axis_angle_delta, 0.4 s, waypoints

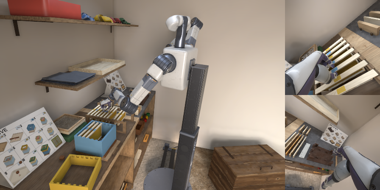R 411 -469 462, 0 0 -100, 100 0 0, 96, tips 15 -12 123, 21 106 124, 4 106 125, -13 107 122, -28 104 102. L 595 157 132, 0 1 -100, -96 -27 0, 6, tips 15 -32 124, 16 -62 125, 7 -43 74, -10 -40 66, -21 -39 59. Base. Camera -354 1207 835, 46 -81 -36, -86 -51 5

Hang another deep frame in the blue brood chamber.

right position: 0.0 0.0 0.0
left position: 0.0 0.0 -0.4; thumb: 0.0 -0.2 0.0; index: 0.0 0.2 0.0; middle: 0.0 0.1 -0.1; ring: 0.0 0.0 -0.1; little: 0.0 0.0 0.0
base: 0.0 0.0 0.0
